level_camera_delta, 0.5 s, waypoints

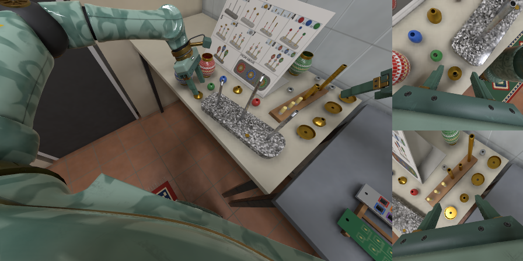R 454 255 263, 3 88 47, 100 -1 -6, 80. L 10 362 419, 40 90 -15, -36 0 -93, 64. Base. Head 19 60. Camera 423, 0 86 50, 100 0 0

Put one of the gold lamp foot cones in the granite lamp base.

R500500500 L499546502 B500500500
